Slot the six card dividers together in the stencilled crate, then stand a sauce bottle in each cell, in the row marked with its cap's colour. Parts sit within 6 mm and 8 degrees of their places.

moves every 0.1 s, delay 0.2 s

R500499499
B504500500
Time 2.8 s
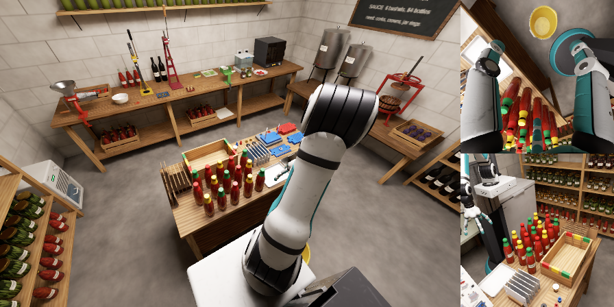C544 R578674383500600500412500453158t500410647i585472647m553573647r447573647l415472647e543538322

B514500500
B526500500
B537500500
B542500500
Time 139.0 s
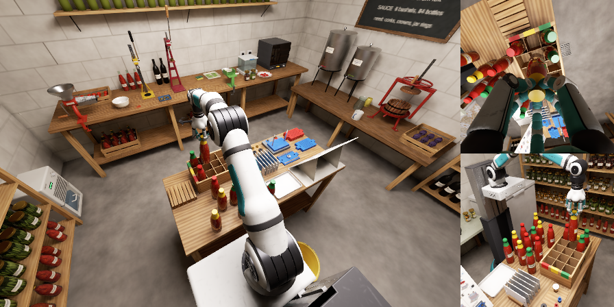C544 R456655445500600500570499571020t500482645i516495646m510514646r489515646l481494646e495566353

R501532499
R501535499
R502540499
R502539499
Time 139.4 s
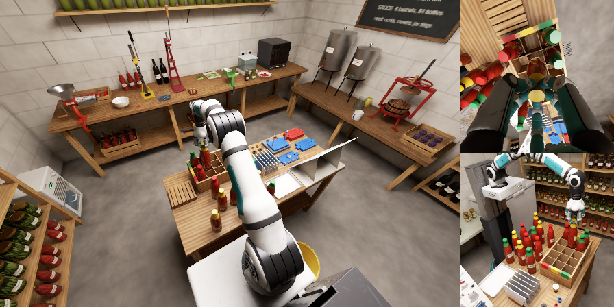C544 R456670445500600501570499571020t500482645i516495646m510514646r489515646l481494646e493571356

R501533499
R501525499
R501520499t500517490i475509482m484478483r517477482l525509483
R501511499t500506497i491503495m494492495r506491495l509503495
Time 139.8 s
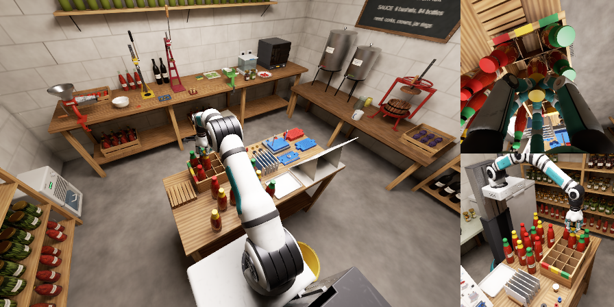C544 R456689445500600501570499571020t500482645i516495646m510514646r489515646l481494646e492581360

R501504499t500499500i500500501m500501500r500500501l500500501
R501501498i501500500r500501500l499500500
Rm500500499r500500499
Rt500500499i500500499m500500499r500500499l500500499
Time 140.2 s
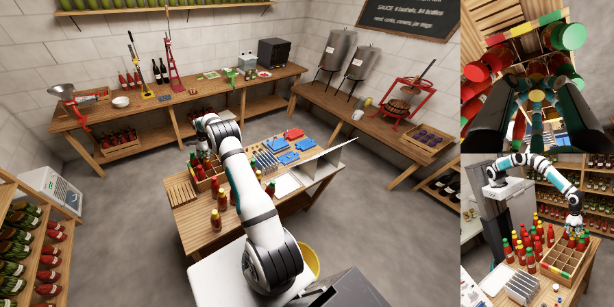C544 R456693445500600501570499571023t500481646i517495647m511515647r488516647l480494646e491583361

Rt500497499i502499499m501501499r498502499l498499499
Rt500496499i503498499m502502499r498503499l496498499
R502499498t500496500i503498499m502503499r498502499
R502495498t500499500i502499500m502502500r499501500l498499500
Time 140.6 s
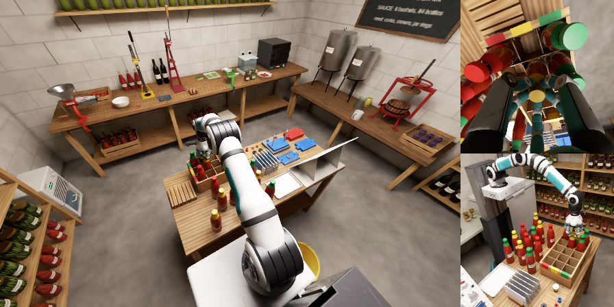C544 R456694445500600501570499571027t500479645i519494646m512517646r487518647l479494646e491583361

R502487498t500498501i505499500m504505500r498503500l498499501
R502479499t500497502i505499501m503503501
R502472497t500497501m502502501
R503470494l499500501
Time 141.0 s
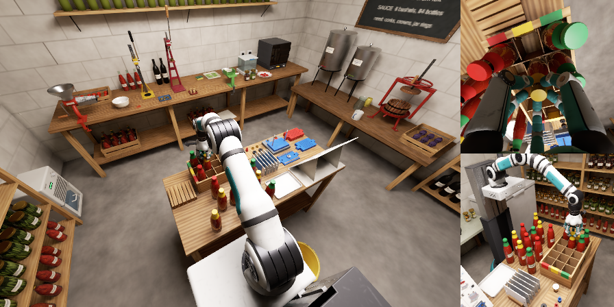C544 R457691445500600501570499571035t500475645i523493646m515521646r485521646l475492646e492580360

R507475484t500499500
R511485474
R515494463
R518499455499500500500
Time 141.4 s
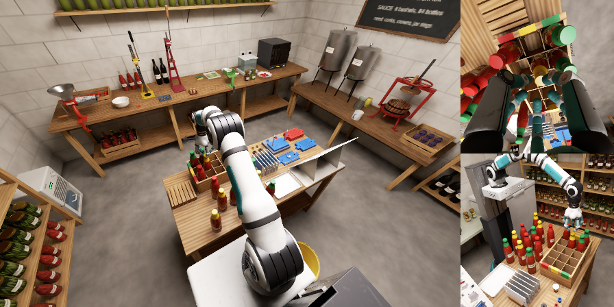C544 R458680440500600501570499571039t500473646i526492647m516522647r484522646l474492647e494569354

R520502451
R521503450
R520504452
R519505455
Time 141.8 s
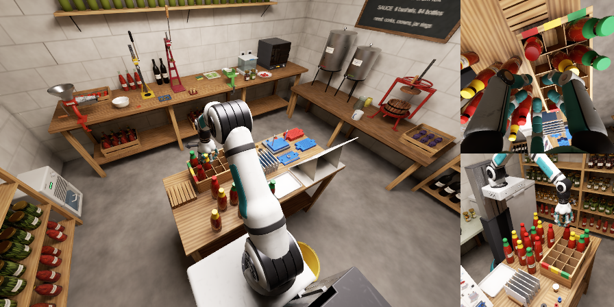C544 R465680422500600501570499572039t500473646i526492647m516522647r484522646l474492647e498555344

R515508464499500500500
R510509476
R505507488
R503502496
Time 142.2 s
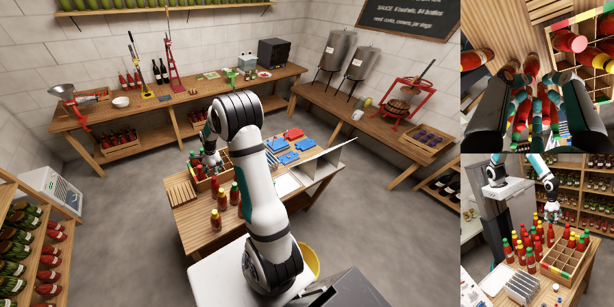C544 R472683405500600500570500572039t500473646i526492647m516522647r484522646l474492647e500548339

hold
hold
R501510500
R501522500
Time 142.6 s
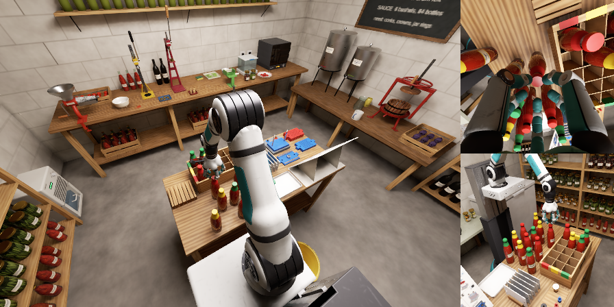C544 R473685403500600500570500572039t500473646i526492647m516522647r484522646l474492647e501548338

R501525500
R500520501t500501500i498500500m499498500r500499500l502501500
R501512500t500504500i495501500m497496500r502497500l505502500
R501505499
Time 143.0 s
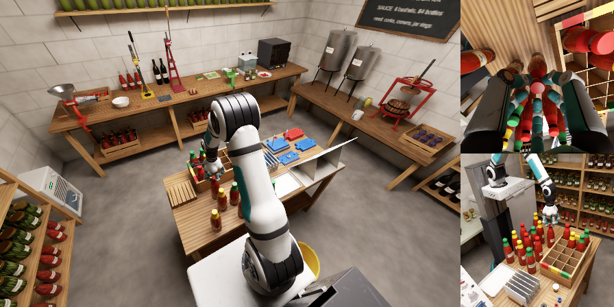C544 R473692403500600500570500572039t500473646i526492647m516522647r484522646l474492647e499552342

Rt500504500i495502500m497496500r502497500l505501500
Rt500504500i495502500m497496500r502497500l505501500
Rt500504500i495502500m497496500r502497500l505501500
Rt500504501i495502500m496496500r502497501l501500500
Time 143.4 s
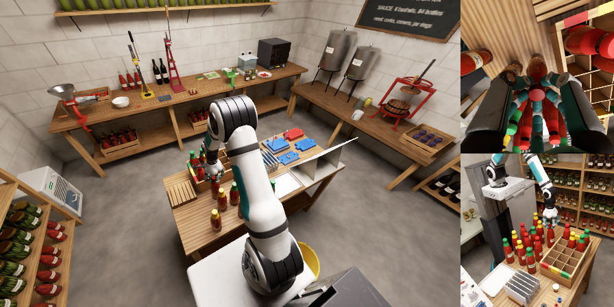C544 R473695403500600500570500572030t500477646i521493647m513518647r486519646l479493647e498554344

Rt500501500i499500499m499499499r503497500
R501500500t500504497i493502496m495494496r504495497l509503495
Rt500514491i480507487m488482487r512484488l524508486
Rt500523486i469511478m481473478r518475479l534511476
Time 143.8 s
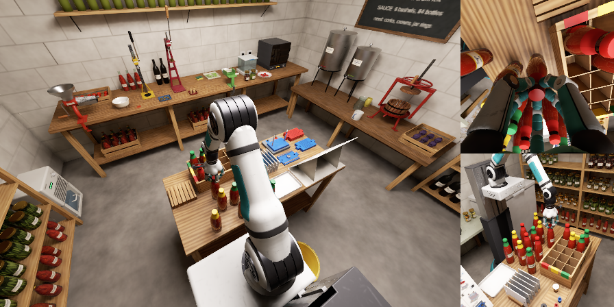C544 R473695403500600500570500572025t500479647i518494647m512516647r487517647l479493648e498554344

R501497500t500525484i466511474m479471474r520473476l536512473
R501489500r519473476
R501477501l535510473
R500461503t500523485i467512474r517472477l535509474
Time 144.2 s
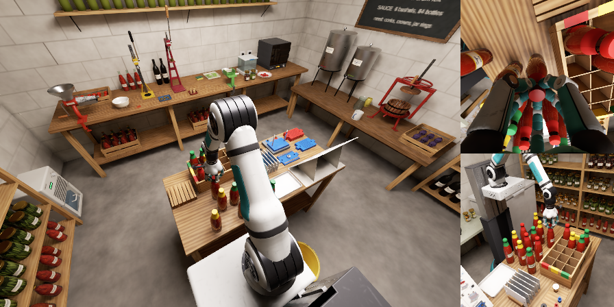C544 R473696403500600500570500572021t500482645i517494646m511514646r489516645l481495646e498554344

R499448505m478473474l535508474
R498443507
R498443508
R497447513
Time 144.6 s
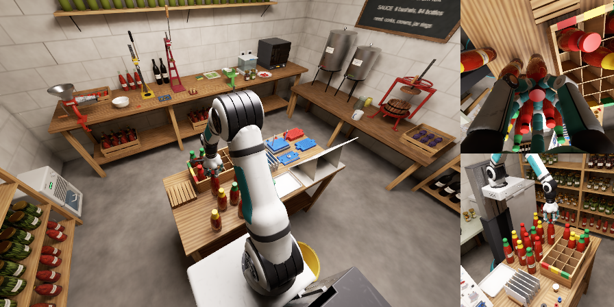C544 R472679405500600500570500572021t500482645i517494646m512514646r490516645l482495646e502545335

R494451520
R491457529
R489463536
R489473537i467513474m477473474r516472477l536507474
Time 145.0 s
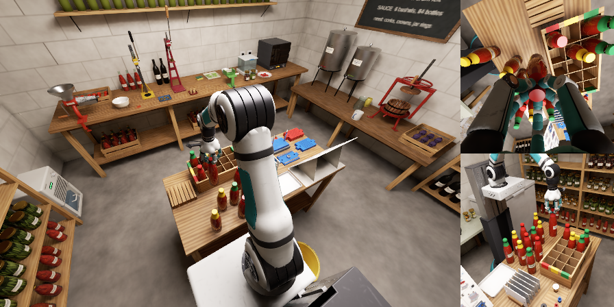C544 R470660410500600500570500572021t500482645i517494646m512514646r490516645l482495646e504542331

R490482533
R493494525
R496503516
R498504508
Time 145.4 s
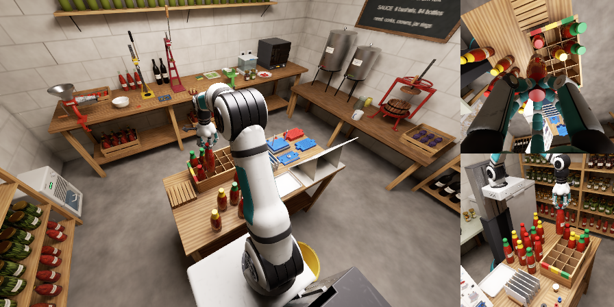C544 R465649425500600499570500572021t500482645i517494646m511514646r489516645l482495647e501547338

R500500502
hold
hold
hold
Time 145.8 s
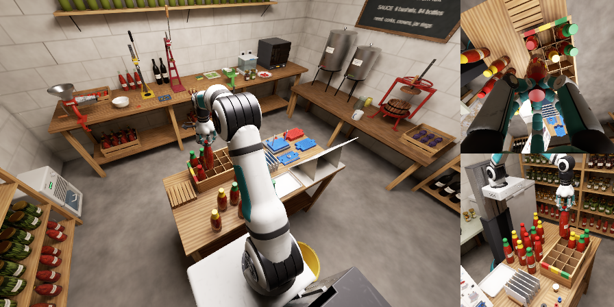C544 R464650430500600500570500572021t500482645i516494646m511514646r489516645l482494647e500551341

hold
R501507500499500500500i468513474r516472476
R502518500
R502528500499500500500
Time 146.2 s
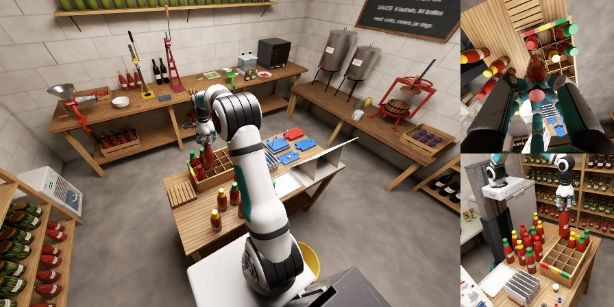C544 R464651430500600500570500572021t500482645i517494646m511514646r489516645l482494647e500552342

R502531500
R501532499
R501532499
R501535499
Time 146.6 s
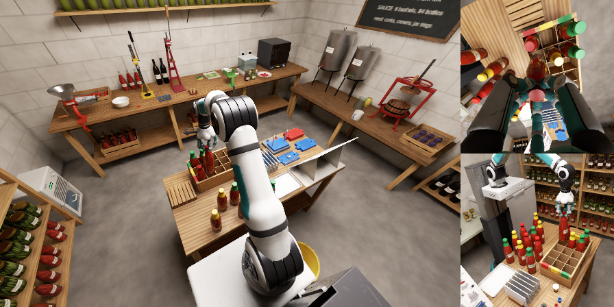C544 R464664430500600498570501572021t500482645i517494646m511514646r489516645l482494647e498557347

R501540498
R501539499
R501535499
R502526499
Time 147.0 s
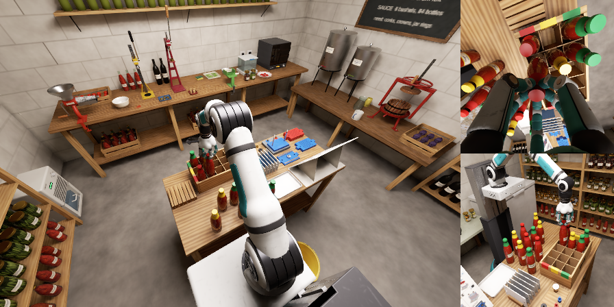C544 R464681430500600498570501572021t500482645i516495646m510514646r488515645l481494647e496564352

R502519499t500518489i475510482m483479482r513478483l529506481
R501511499t500506497i491504495m494492495r505492495l511502495
R501505499t500499500i500500501m500500501r500500501l500500501
R501500499i501500500m500501500r500501500l499500500
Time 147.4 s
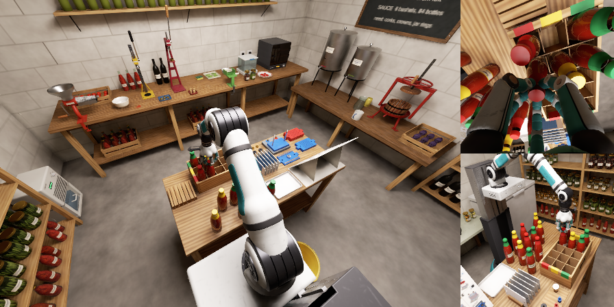C544 R464693430500600498570501572021t500481646i517495646m510515646r488515645l481494647e495569355

Rt500500499m500500499
Rt500500499i500500499m500500499r500500499l500500499
Rt500498499i502499499m501502499r498502499l498499499
Rt500496500i503499499m502503500l497499499
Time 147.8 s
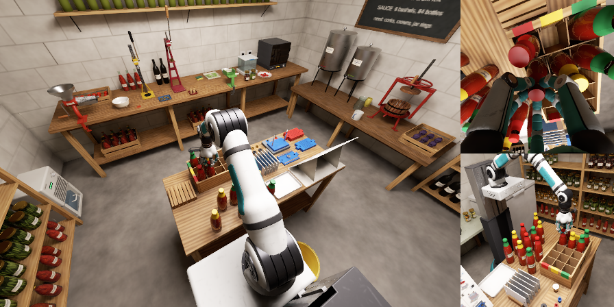C544 R464693430500600499570501572025t500479646i519494646m512516646r487517646l479493648e495569356

R501498499i504499499r498503499l497499499
R502495499t500499500i503499500m502502500r499501500l498499500
R502488499t500498501i505499501m503503500r498503501l496499500
R502481499t500497501i504499501l497499500
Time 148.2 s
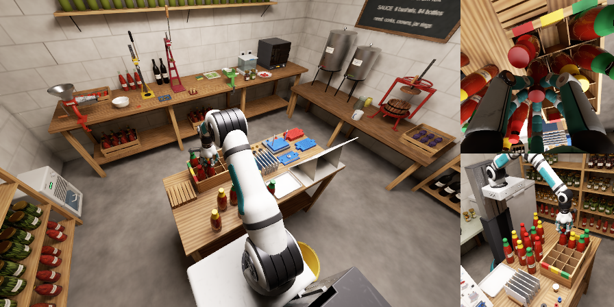C544 R464693430500600498570501572032t500476646i521493645m513519646r485519645l477492646e495569355

R503474497m502503501r499502501
R505470495
R511475488501500500500
R519484482502500500500
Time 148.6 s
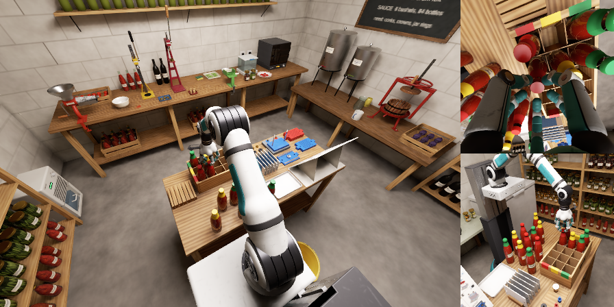C544 R465686430500600499570501572037t500473646i525492646m516521646r484521646l474491647e496565353

R527493473503500501500
R533498467504500501500
R537501463504500501500
R538501462504500501500
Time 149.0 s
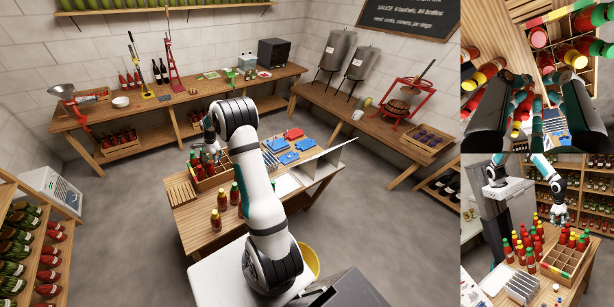C544 R472679423500600502570499572038t500473647i526492646m516522647r484522646l473491647e501555346

R537501462503500500500
R537501463503500500500
R536502464504500500500
R534504466504500501500
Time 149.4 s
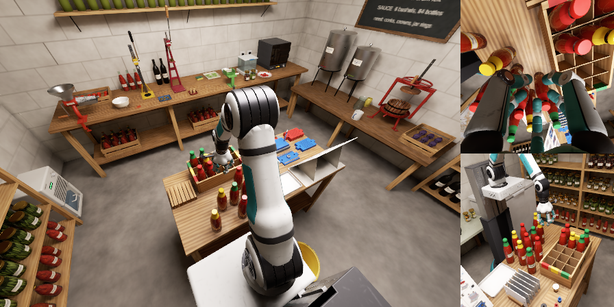C544 R487680407498600508570496571038t500473647i526492646m516522647r484522646l473491647e508544335

R526506473
R518507482501500500500
R509505491
hold
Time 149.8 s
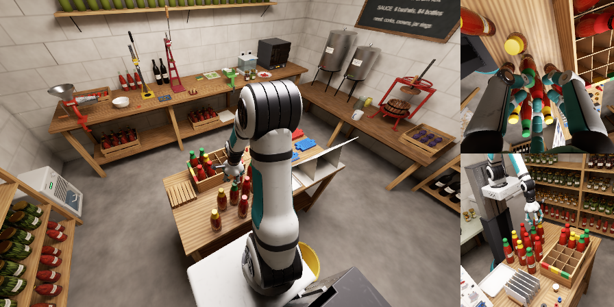C544 R500682394497599513570493571038t500473647i526492646m516522647r484522646l473491647e514538327

R501499499
hold
R501500499
R501511500
R501524500
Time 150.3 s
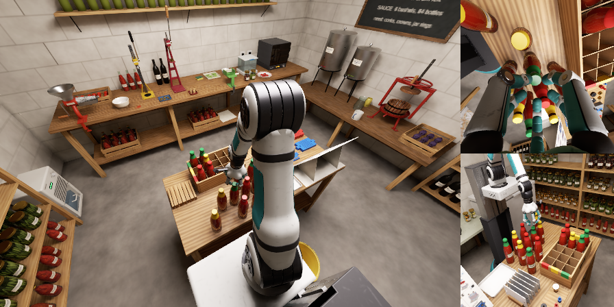C544 R502683392497599513570492571038t500473647i526492646m516522647r484522646l473491647e515537326

R501528500
R501523500t500501500m499499500l501500500
R501514499t500505500i496501500m497496500r502497500l504502500
R501507499501500500500
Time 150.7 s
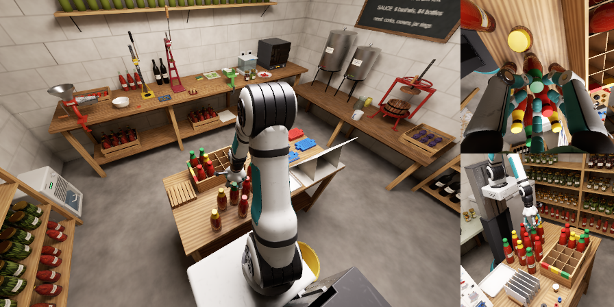C544 R502691392498599513570492571038t500473647i526492646m516522647r484522646l473491647e514541333

R501502499t500505500i496501500m497495499r503497500l505502500
Rt500505500i496501500m497495499r503497500l505501500
Rt500505500i496501500m497496500r503497500l505501500
Rt500499500i496501500m497496500r502496500l505501500
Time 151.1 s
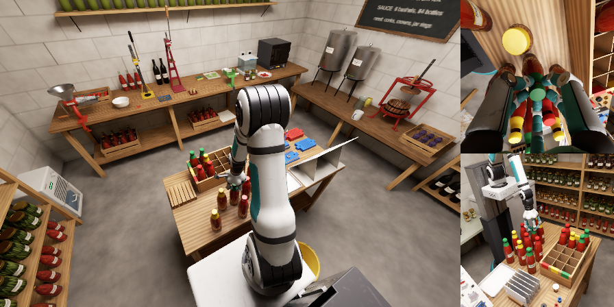C544 R502696392498599514570492571029t500478647i522493646m513518647r486519646l478493647e513544336

Rt500499499i495502500m500501500r502496500l501500500
Rt500505498i496501498m497495497r502497498l505502497
Rt500517492i483506489m489485489r510487490l519507488
Rt500525486i471510479m481475479r517477480l530510478
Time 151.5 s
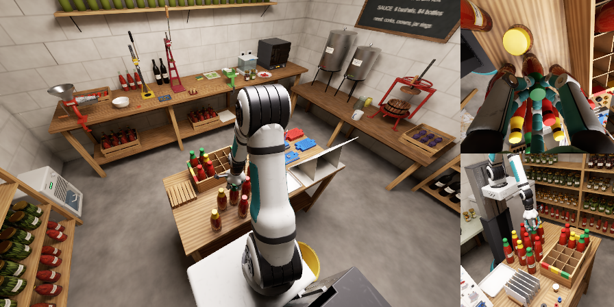C544 R502695392498599514570492571026t500478647i520493647m512516647r488517647l480493648e513544336

Rt500527483i467510475m479471474r520473476l535511474
R501491500l534509475
R500481501l533509476
R496469509r517472476l533508476
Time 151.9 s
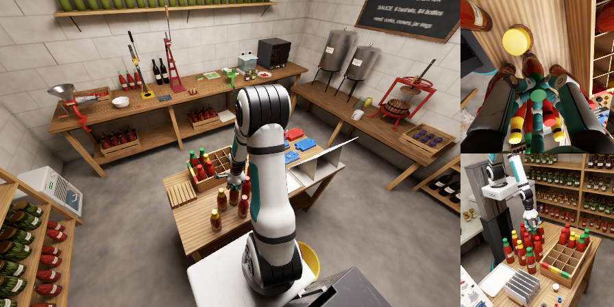C544 R502696392498599513570492571021t500482646i518494646m511515646r490516645l482495646e513543336

R491460516i468511475r517472477
R487457525
R485458530
R484459532
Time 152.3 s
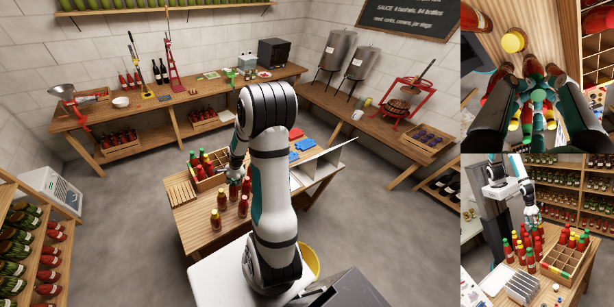C544 R500683397498599514570492571021t500482646i518494646m512514646r490516645l482495646e514539328

R484459532
R484460532499500500500m478473475r516472477l533507476
R483461532
R482464535
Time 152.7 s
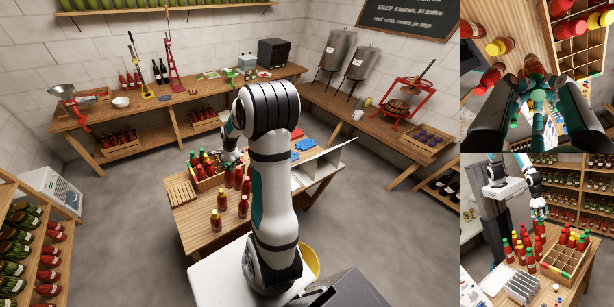C544 R494668409498599513570492571021t500482646i518494646m512514646r490516645l482495646e513538327

R481467537
R480471539
R479473540
R478479543i469512476l533506476
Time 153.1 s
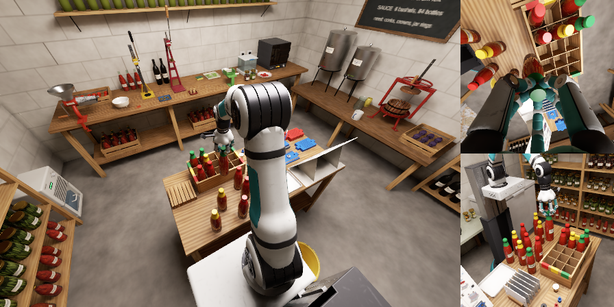C544 R485652426498599512570493571021t500482646i518494646m511515646r490516645l482495646e509542333

R477486545500500500500
R477492546
R476495546
R478499541
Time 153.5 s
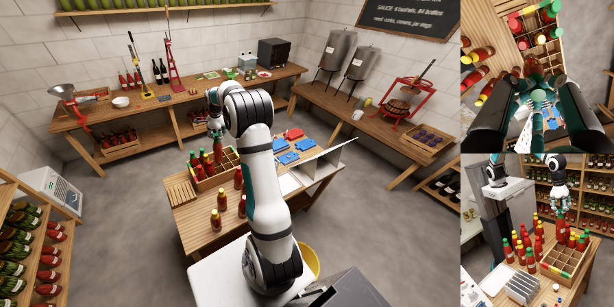C544 R476646442498599511570493571021t500481646i518494646m511515646r490516645l482495646e505550343

R481503536
R486505530
R490506522
R494505513
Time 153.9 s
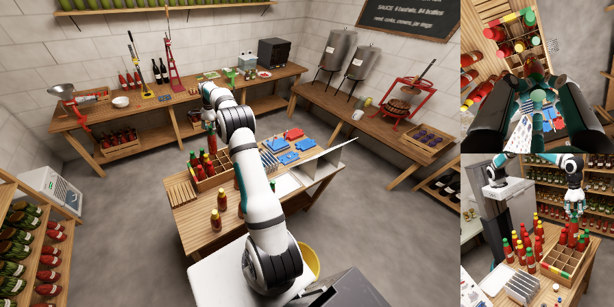C544 R467647460498599511570493571021t500481646i518494646m511515646r490516645l482495646e500569356

R497501505
Ri469512475m477473475l533506476
hold
hold
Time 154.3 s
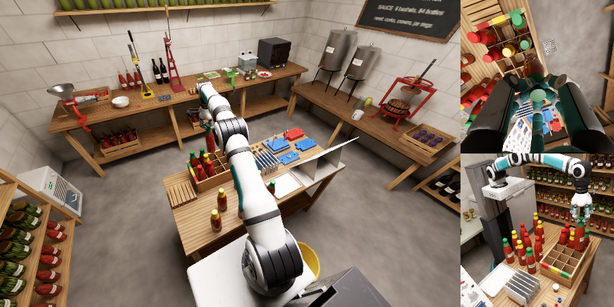C544 R463651467498599512570493571021t500481646i518494646m511515646r490516645l482495646e497581362

hold
hold
R502497498
hold
hold
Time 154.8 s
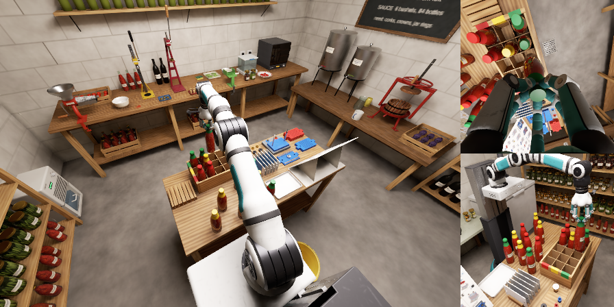C544 R463651467498599512570493571021t500481646i518494645m511515646r490515645l482494646e497581362

hold
R501507498499500500500
R502518499
R502529499
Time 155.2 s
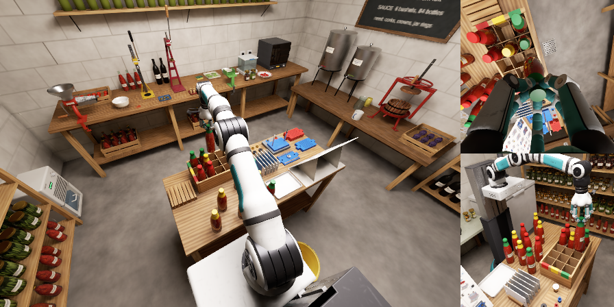C544 R463651467498599512570493571021t500481646i518494645m511515646r490515645l482494646e497582363

R501532499
R501532498
R501531498
R501536498
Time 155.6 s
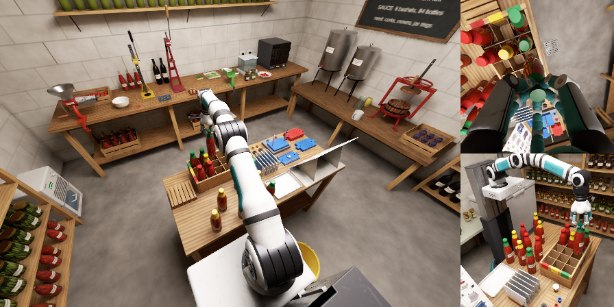C544 R464664467498599511570494571021t500481646i518494645m511515646r489515645l482494646e497586364

R501540498
R501539498
R501534499
R501525499
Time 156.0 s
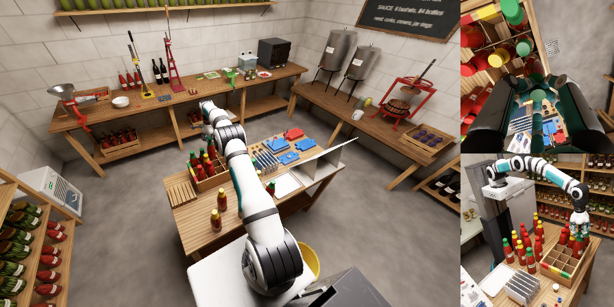C544 R464681467498599511570494571021t500481646i517494645m511515646r489515645l482494646e496593366

R501520498t500520488i475509482m483479482r513478483l526505483
R501511498t500507496i491503495m494492495r505492495l510502495
R501504499t500499500i500500501m500500501r500500501l500500501
Ri501500500m500501500r500501500l499500500
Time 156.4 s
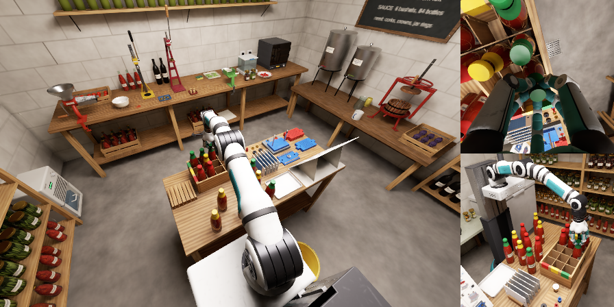C544 R464692467498599511570494571021t500481646i518494645m511515646r489515645l482494646e496598367

R501501498m500501500
Rt500500499i500500499r500500499l500500499
R501501499t500498499i502500499m501502499r498502499l498499499
Rt500496499i503499499m502503499r497503499l497499499
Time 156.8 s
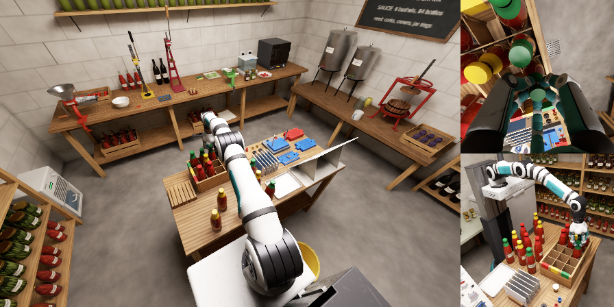C544 R463693467498599511570493571025t500479647i520493646m512516647r488517646l480494647e495599368

Ri503499499l497499499
Ri502500500r499501500l497499500
R501497499
R501494498t500499500i501500501r499502501
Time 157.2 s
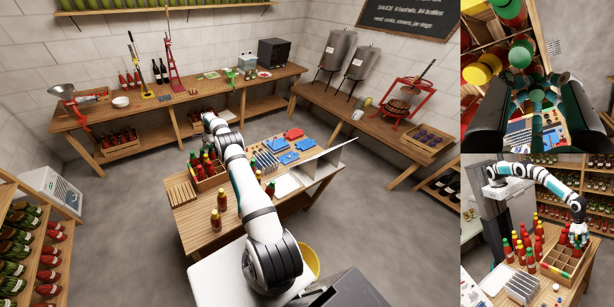C544 R463694467498599511570494571032t500475646i522493645m514519646r486520645l477492646e495600368

R501487498i502499501m501501500r498502501
R501479499t500498501i502499501m501502501l499500501
R502471498i503499501m502502501r499502501l498500501
R505467497m502502501r499501501
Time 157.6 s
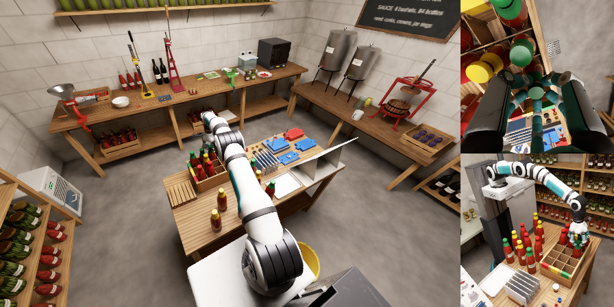C544 R464690467498599511570493571035t500474646i524493646m514520646r485521646l475492646e496596367

R513473494501500500500
R522483490
R534492484502500500500
R543497480503500499500
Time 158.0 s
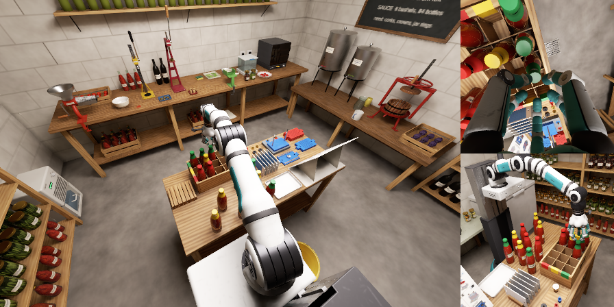C544 R466680466498599512570493571038t500473647i526492647m516522647r484522647l474492647e497588365

R548499478503500499500
R548499478503500499500
R549500478503500499500
R549500478503500499500
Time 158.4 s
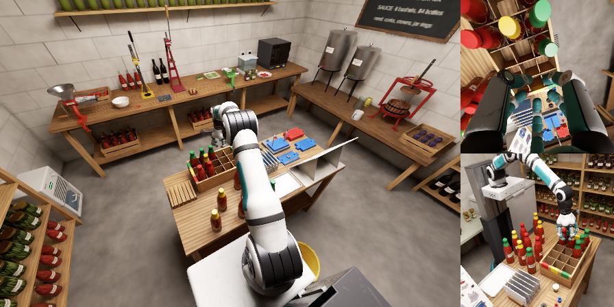C544 R482678459499599516570490571039t500473647i526492647m516522647r484522647l474492647e505571360

R549500478502501499500
R548500478502501499500
R548500478503500499500
R548500478503500499500
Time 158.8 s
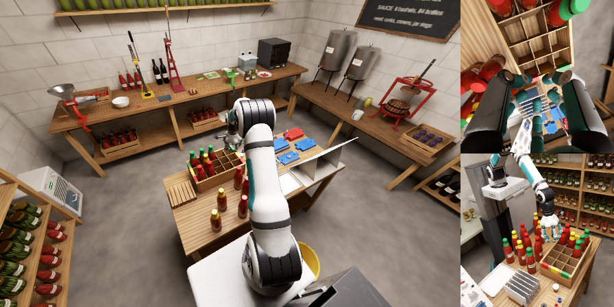C544 R505679449500598520570485570039t500473647i526492647m516522647r484522647l474492647e516558352

R546501478503500499500
R542503480503500499500
R533506485
R522508490
